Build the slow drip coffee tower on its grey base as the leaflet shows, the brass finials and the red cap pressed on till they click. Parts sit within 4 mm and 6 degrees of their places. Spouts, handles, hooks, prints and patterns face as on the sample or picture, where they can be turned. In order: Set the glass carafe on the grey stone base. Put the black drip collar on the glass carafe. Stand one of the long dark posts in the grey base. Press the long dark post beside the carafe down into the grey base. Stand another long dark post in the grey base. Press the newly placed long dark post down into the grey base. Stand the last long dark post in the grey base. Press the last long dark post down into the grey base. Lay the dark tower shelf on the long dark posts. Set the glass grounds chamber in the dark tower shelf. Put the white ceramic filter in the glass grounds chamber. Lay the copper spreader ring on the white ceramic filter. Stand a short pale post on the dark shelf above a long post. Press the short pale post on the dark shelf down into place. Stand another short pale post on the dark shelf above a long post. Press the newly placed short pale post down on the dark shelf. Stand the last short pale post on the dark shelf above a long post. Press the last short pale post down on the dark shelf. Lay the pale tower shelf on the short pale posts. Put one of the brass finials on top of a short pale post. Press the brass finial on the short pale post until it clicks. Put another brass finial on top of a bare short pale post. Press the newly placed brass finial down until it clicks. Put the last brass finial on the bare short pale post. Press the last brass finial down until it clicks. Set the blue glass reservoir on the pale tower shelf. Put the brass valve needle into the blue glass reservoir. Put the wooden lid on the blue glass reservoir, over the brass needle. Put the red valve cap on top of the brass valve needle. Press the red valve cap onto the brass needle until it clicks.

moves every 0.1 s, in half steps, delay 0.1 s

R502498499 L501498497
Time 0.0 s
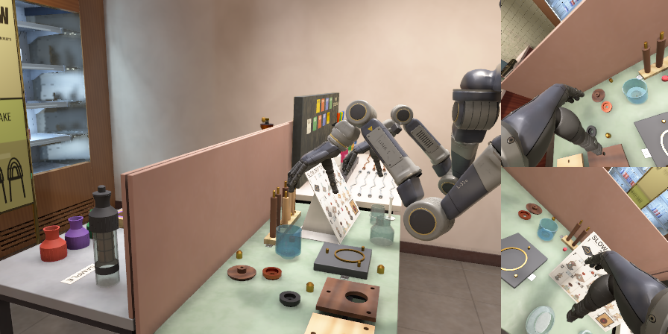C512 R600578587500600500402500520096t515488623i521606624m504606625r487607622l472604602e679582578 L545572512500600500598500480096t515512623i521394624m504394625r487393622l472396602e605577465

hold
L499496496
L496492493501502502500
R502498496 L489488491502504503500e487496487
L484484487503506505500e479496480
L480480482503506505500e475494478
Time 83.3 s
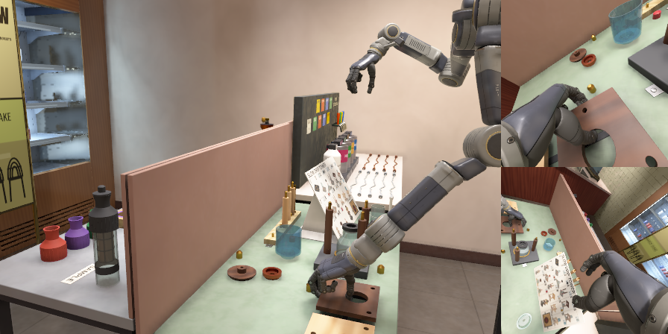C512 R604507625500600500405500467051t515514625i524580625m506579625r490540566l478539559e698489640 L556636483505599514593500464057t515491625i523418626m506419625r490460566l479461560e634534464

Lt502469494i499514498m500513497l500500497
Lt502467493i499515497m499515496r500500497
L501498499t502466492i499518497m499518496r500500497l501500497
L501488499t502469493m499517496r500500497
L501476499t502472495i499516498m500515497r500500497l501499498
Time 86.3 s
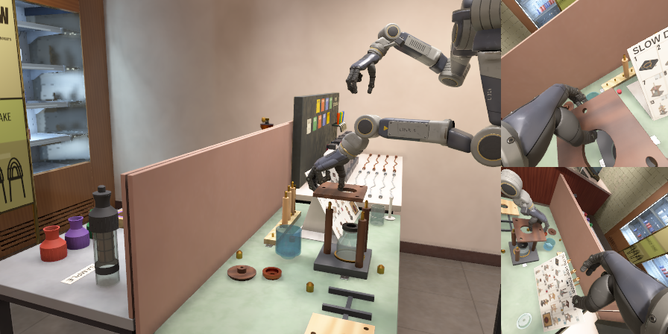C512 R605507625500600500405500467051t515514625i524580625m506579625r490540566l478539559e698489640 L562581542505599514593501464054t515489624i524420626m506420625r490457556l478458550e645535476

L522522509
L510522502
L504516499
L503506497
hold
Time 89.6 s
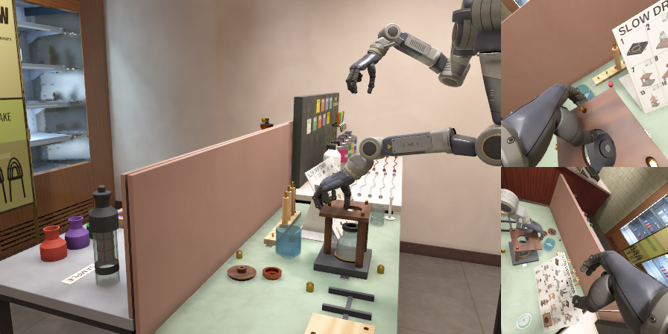C512 R605507625500600500406500467051t515514625i524580625m506579625r490540566l478539559e698489640 L566596544506599514593500464054t515489624i524420626m506420625r490457556l478458550e647535477

R510530499500490500500t500486500i499514500m500515500 L503496497t501500500i500501500m500501500
R517550500501484501500 L503482497t500501500i500498500m500498500
R523568503501480501500i500507500m500507500e522536471 L502466496t500502500i500497500m500497500
R527582505500478500500e523538467 L502450496t500503500i500496500m500496500
R530590505500474500500e519540465 L497440494500502500500t500507500i500492500m500492500r500501502l500501501
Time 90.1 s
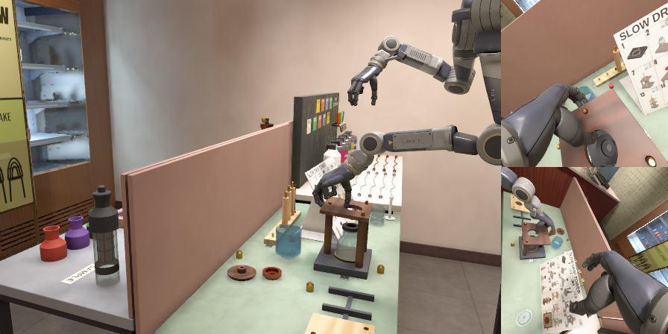C512 R610526627500600500413499451079t515500625i523594626m506594625r490540566l478539559e703498633 L566588544506599514593499464062t515493624i523416625m506416625r490457556l478458550e649534478

R531594504500472500500e515538466 L481432485499506501500t500506500i500492500m500492500r500502506l501502505
R528594503501472499500e512532469 L461424474499510501500r500501505l500501504
R530594505501472499500e511526473 L444424462499516501500t500501500r500501503l501502504
R535592505501472501500e510522476 L437428455497518503500r500500502l500501504
R541588508501472501500 L442428448497520503500t500499500r500500502l501501504
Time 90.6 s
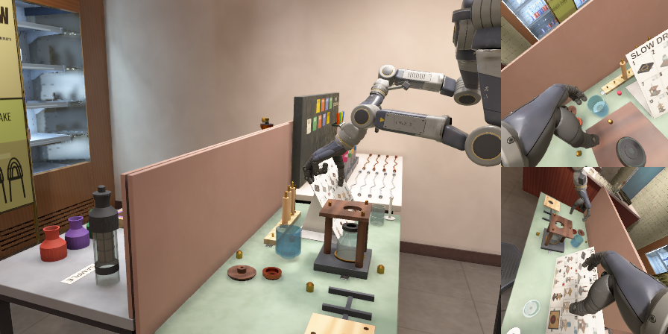C512 R618550628500600500428500431079t515500625i523594626m506594625r490540566l478539559e707507625 L554570537505599511589500454074t515498624i523409625m506409625r490459561l479461556e632535467

R545586510500472500500 L450424442497520503500r500500502
R551580510500474500500 L463424436497520503500r500500502
R549574511501476499500 L475424430497520503500r500500502l500500501
R539562509501480499500 L485426423497518503500r500500502e469478453
R528550503500486500500 L493430421497518503500r500500502
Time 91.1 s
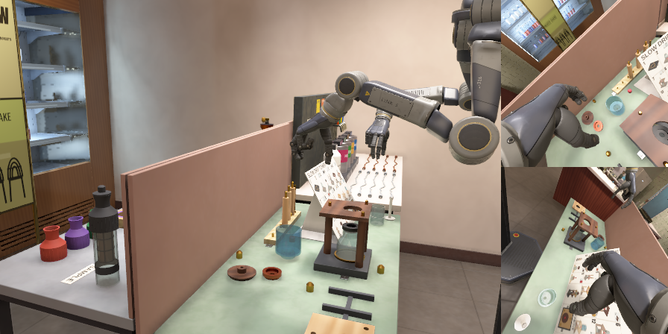C512 R630572632500600499446500416079t515500625i523594626m506594625r490540566l478539559e707511620 L545549518504600507578501438073t515498624i523409625m506409625r490459565l479461559e618530455

R516534502501492501500 L498432419499518501500
R508522500 L500430419499520501500
R504512499 L502430418497520503500
L502430418496518501500
L502430418496518501500
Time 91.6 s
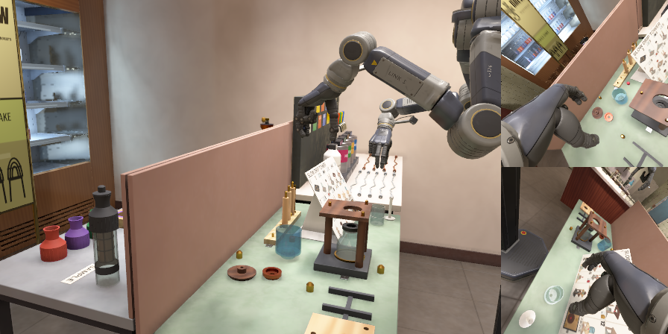C512 R632578632500600500449500414079t515500625i523594626m506594625r490540566l478539559e707512619 L544529496503600504565501424073t515498624i523409625m506409625r490459566l479461559e613522442

L502432418497518503500e479456446
Re500492508 L503434422497518503500
L504436427499516501500
L503446436497514500500
L501458449497512500500
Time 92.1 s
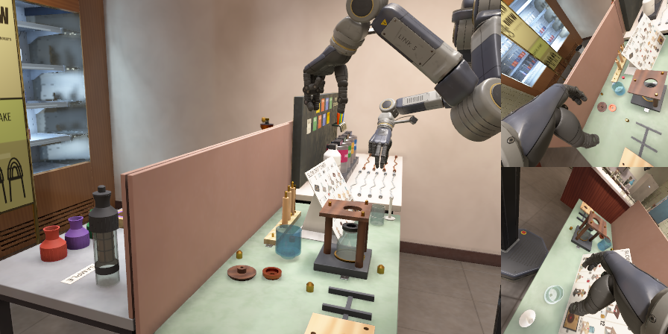C512 R632578632500600500449500414079t515500625i523594626m506594625r490540566l478539559e707511620 L544512475501600501552500415073t515498624i523409625m506409625r490459566l479461559e608511429

L501470466499508501500e493472476
L502480479499504501500e499476479
L503490489500502500500e499486487
hold
hold
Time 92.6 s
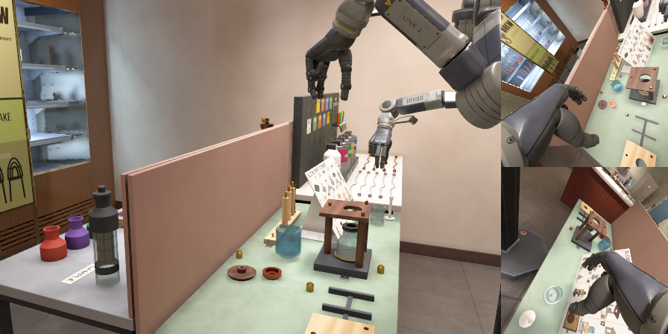C512 R632578632500600500449500414079t515500625i523594626m506594625r490540566l478539559e707511620 L544507470500600500548500412073t515498624i523409625m506409625r490459566l479461559e608506425

hold
hold
hold
L503500500
L503500503
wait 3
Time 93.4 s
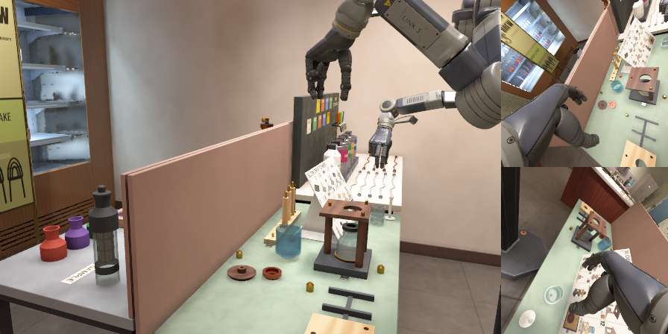C512 R632578632500600500449500414079t515500625i523594626m506594625r490540566l478539559e707511620 L544507470500600500548500413073t515498624i523409625m506409625r490459566l479461559e608506425

R501502499 L503502497
R501510499e496512501 L503510497e500510500
R501524499e496526501 L501522499e497524500
R501534499e499536501 L501534499e497536500
R501544499e497542500 L503544500e501542501
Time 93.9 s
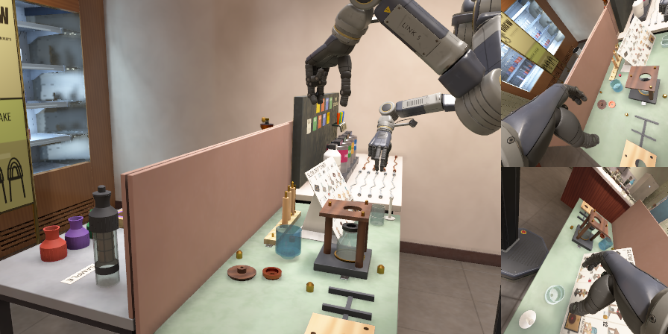C512 R632583632500600500449500414079t515500625i523594626m506594625r490540566l478539559e707516620 L544512470500600500548500413073t515498624i523409625m506409625r490459566l479461559e608511425

R503550500e494544500 L503550500e504546504
R503544500e496542501 L503544500e501542501
R503540500e497542503 L501542499e500540500
R501540499e499542501 L501540499e499540501
R501540499e497540500 L503538500e499540501
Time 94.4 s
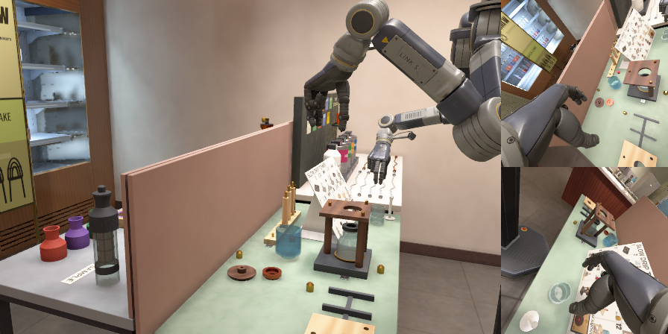C512 R632596632500600500449500414079t515500625i523594626m506594625r490540566l478539559e707528620 L544525470500600500549500413073t515498624i523409625m506409625r490459566l479461559e609524426

R501536499e497538503 L503534500e497536500
R501536501e497538503 L501536499e497538500
R503536500e499540501 L501536499e497538500
R501538499e499540501 L503538500e500540500
R501538499e499540501 L503538500e500540500
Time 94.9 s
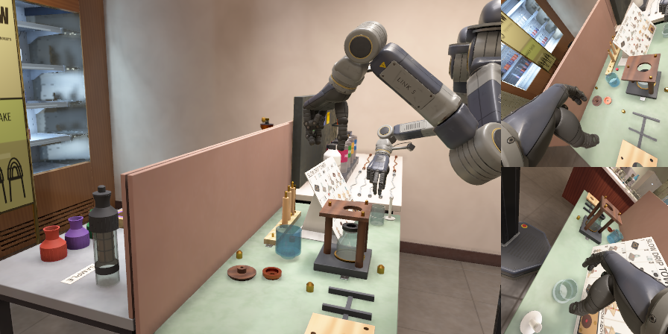C512 R632607632500600500449500414079t515500625i523594626m506594625r490540566l478539559e707539620 L544536470500600500548500413073t515498624i523409625m506409625r490459566l479461559e608535426

R501538499e499540501 L501540499e500540500
R503538500e499540501 L501538499e499538499
R503534500e500538503 L504534499e496536498
R501524499e501534504 L504524499e493530496
R501510499e500518503 L503510500
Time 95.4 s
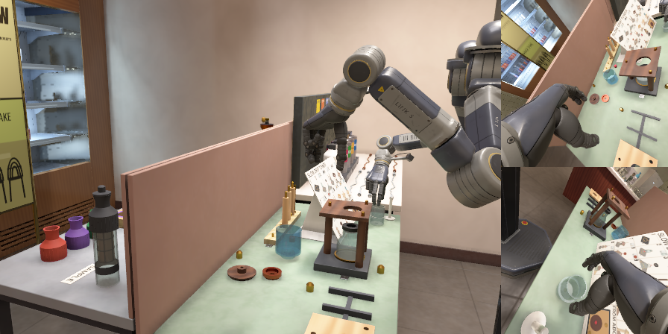C512 R632617632500600500449500414079t515500625i523594626m506594625r490540566l478539559e707550620 L545546470500600500549500413073t515498624i523409625m506409625r490459566l479461559e608545425

Re499504501
L501500499
hold
hold
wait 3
R499510501t500504500i500496500m500495500
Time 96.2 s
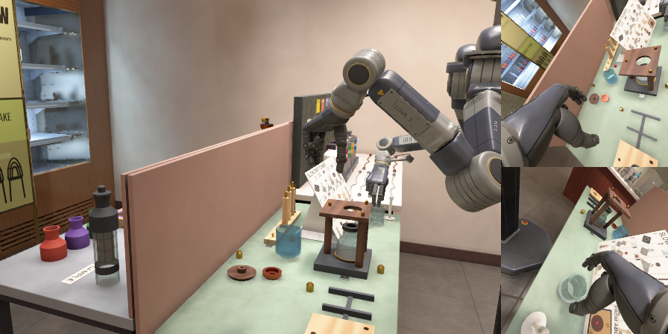C512 R632617632500600500449500414079t515500625i523594626m506594625r490540566l478539559e707550620 L544546470500600500548500413073t515498624i523409625m506409625r490459566l479461559e608545425

R497522503
R500530503t500504500i500496500m500495500
R501532501t500504500i500496500m500495500
R501526499t500504500i500496500
R501518499t500504500i500496500
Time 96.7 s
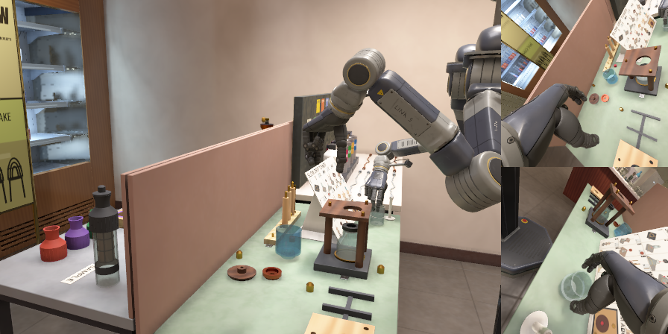C512 R632624633500600500449500414068t515505625i523588626m506587625r490540566l478539559e704552619 L544546470500600500548500413073t515498624i523409625m506409625r490459566l479461559e608545425

R503510500t500504500i500499500m500498500
Rt500512500i500494500m500493500r500500498l501500499
Rt500503500i500499500m500498500r499500500l501500500
Rt500498500m500502500l500500501
Rt500494500r500500501
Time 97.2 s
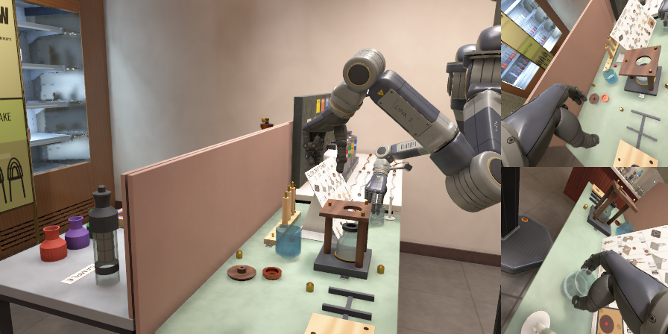C512 R632626633500600500449500414055t515513625i523583626m506582625r490540565l479540559e704553619 L544546470500600500548500413073t515498624i523409625m506409625r490459566l479461559e608545425

Rt500496500
Rt500504500i500496500m500495500
Rt500504500m500495500
Rt500504500i500496500m500495500
Rt500504500i500496500m500496500
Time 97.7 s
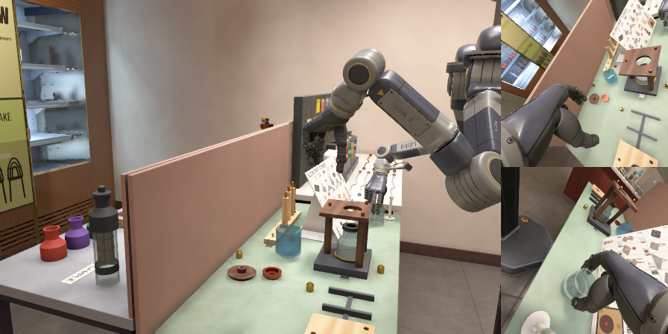C512 R632626633500600500449500414054t515512625i523581626m506581625r490540566l478539560e704553619 L544546470500600500548500413073t515498624i523409625m506409625r490459566l479461559e608545425

hold
Rt500504500m500498500
Rt500512498i500495499m500495498r500500497l501500498
Rt501520497i499491499m500491498
R501492499t501521497r500500497l501500497
R501478499t501520497i499489499m500489498r500500497
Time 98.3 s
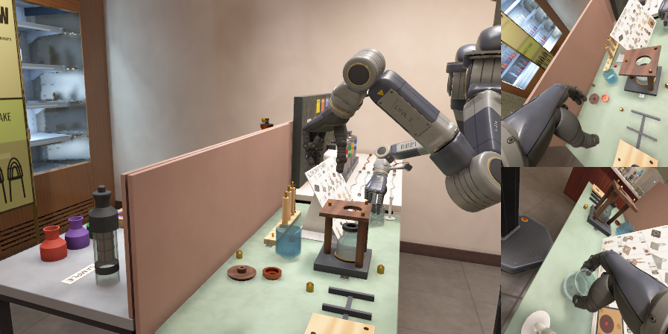C512 R632625633500600500449500414048t515515625i523578625m506579625r490540563l479540558e704553619 L544546470500600500548500413073t515498624i523409625m506409625r490459566l479461559e608545425

R499464499t501516497i499490498m500490498r500500497l501500498
R497452494t501512498i500492499m500492499r500500497l500500498
R486442480500502500500t500509499i500494499m500494499r500500497l500500498e510488507
R467438460500506500500t500508499i500497500m500496499l500500498e504492507
R450440442500510500500t500507499r500501498l500501498e494500503
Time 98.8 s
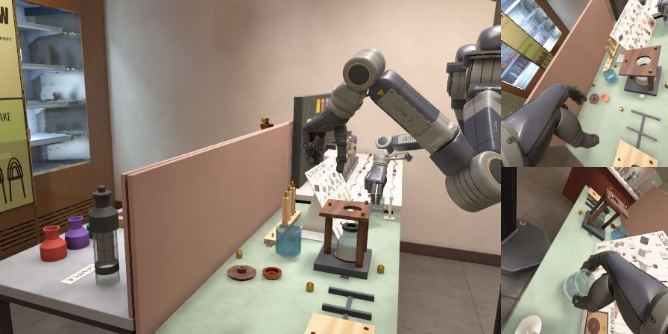C512 R626610626500600500446500416049t515514625i524578625m507578625r490540559l479540554e707550620 L545546470500600500549500413073t515498624i523409625m506409625r490459566l479461559e608545425

R444444432500512500500i499498500e486506503
R439446428500512500500m500496499r500502499e479508504
R438446426499514501500t501509499i499496499e470508509
R439446428499514501500t501510499m500495499l500501499
R441446429500512500500i500495499r499501499
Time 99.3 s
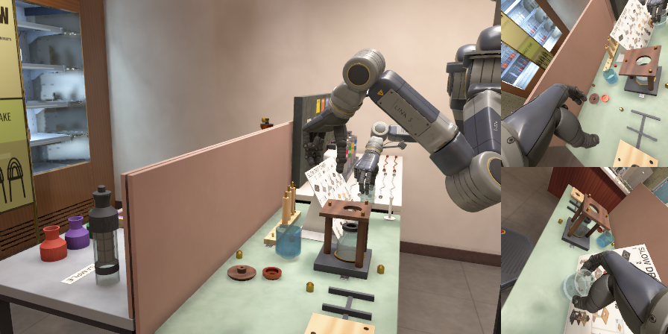C512 R610597608500600500437500422049t516514624i523578625m507578625r490542558l478541553e700552622 L544546470500600500549500413073t515498624i523409625m506409625r490459566l479461559e608545425

R439446428500512500500t500511499r499501498l500501498
R439448428499514501500t500512499m500494499
R439448428499514501500r500501499
R441446429500512500500t501511499
R442446428500512500500
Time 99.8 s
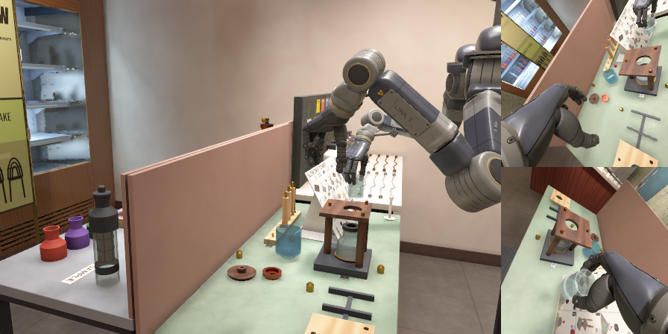C512 R593582588501600500429501430049t515514624i524578625m507578625r490543556l478542551e681553627 L544546470500600500548500413073t515498624i523409625m506409625r490459566l479461559e608545425

R442448425499514501500t501510499m499495499e408482513
R448452420499514501500t500509499i499496500e406480506
R460458411499514501500e407486495
R474470403499514501500m500495499e414492482
R490482396501514501500
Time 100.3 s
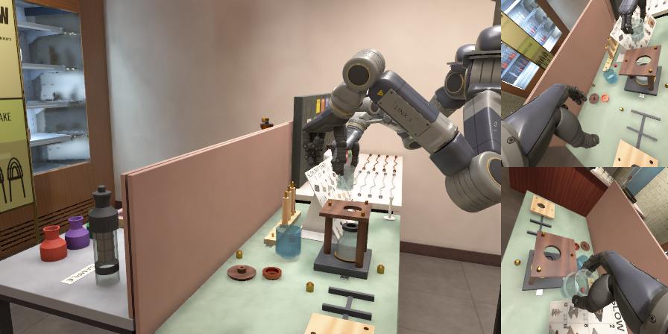C512 R580571565501600500420500440049t516514624i523578625m506578625r490543556l478542551e655548628 L544546470500600500549500413073t515498624i523409625m506409625r490459566l479461559e608545425

R501490400501512501500
R508494407499512501500
R509504422499510501500t500508499r500500501l500500501
R508518445499506501500
R505524468499504501500
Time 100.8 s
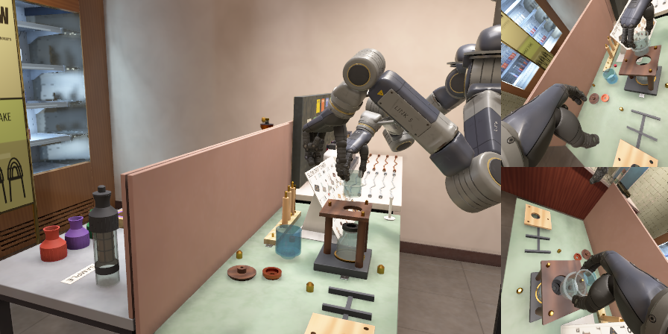C512 R580572541500600500415500448049t516514624i523578625m506578625r490543557l478542552e640550617 L544546470500600500548500413073t515498624i523409625m506409625r490459566l479461559e608545425

R505522487t500509499
R504516499
hold
R503500500500500500500e496494504
hold
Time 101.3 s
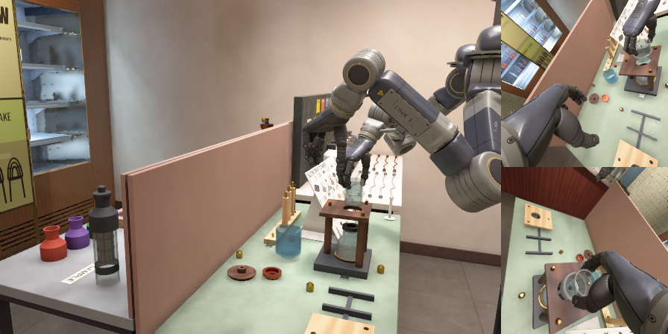C512 R580575539500600500414500449049t516514624i523578626m506578625r490543557l478542552e641552616 L544546470500600500548500413073t515498624i523409625m506409625r490459566l479461559e608545425

hold
hold
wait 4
R503496503
R504496504
hold
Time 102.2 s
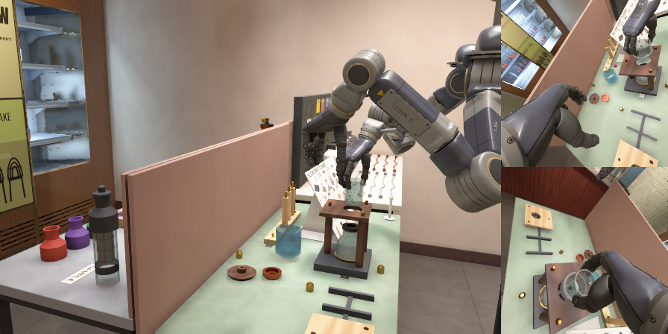C512 R580575539500600500414500449049t516514624i523578626m506578625r490543557l478542552e641552616 L544546470500600500548500413073t515498624i523409625m506409625r490459566l479461559e608545425

hold
hold
R501504501
R501510501
R501512501501500501500
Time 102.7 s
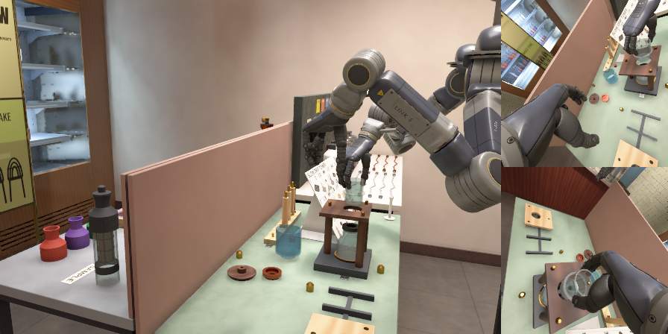C512 R580576540500600500414500449049t516514624i523578626m506578625r490543557l478542552e642552616 L544546470500600500548500413073t515498624i523409625m506409625r490459566l479461559e608545425

R501514501
R504512502t499509499r500500499
R504512502499500501500
R503516500
R503522500
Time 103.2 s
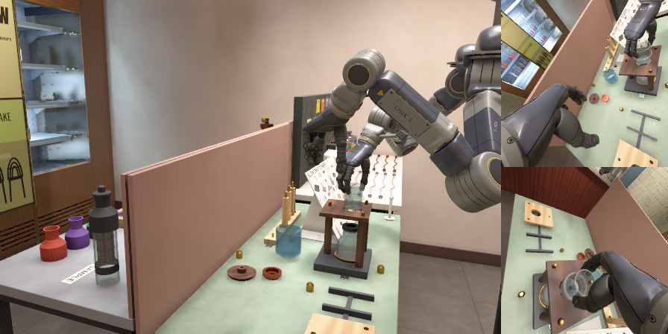C512 R580580540499600500414499449049t515514624i523578626m506578625r490543556l478542552e645554615 L544546470500600500548500413073t515498624i523409625m506409625r490459566l479461559e608545425

R503524500
R501524501
R501520501
R503514500
R503506500
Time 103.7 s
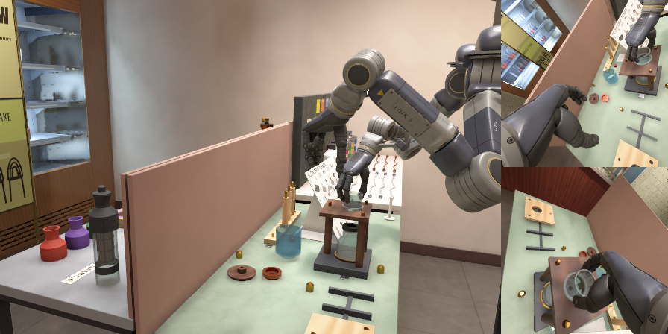C512 R580587540499600500414499449049t515514624i523578626m506578625r490543556l478542552e648557614 L544546470500600500548500413073t515498624i523409625m506409625r490459566l479461559e608545425

hold
hold
Rt500504500i500498500m500497500
R504494502t501500500i500499500m500499500
R504482502t500498500i500502500m500502500
R503466503t500498500i500503500m500503500
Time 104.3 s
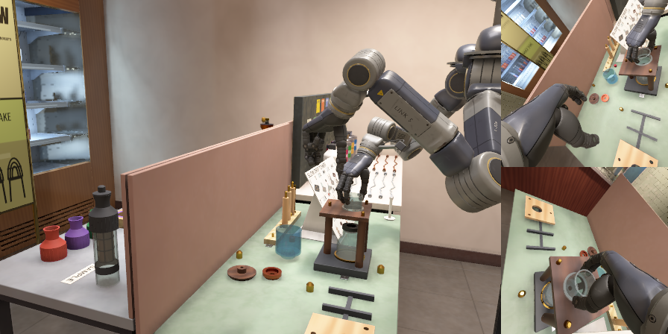C512 R580585540499600500414499449052t515512624i524579626m506580626r490543556l478542552e648557614 L544546470500600500548500413073t515498624i523409625m506409625r490459566l479461559e608545425

R504448507t500497500i500504500m500504500e474478514
R510444516500498500500t500493500i500508500m500508500r500499502l500500501e480474519
R523462547500492500500i500508500m500508500r500498504l501498504
R536486581500488500500r500499503l500499504
R543504597500486500500r500499507
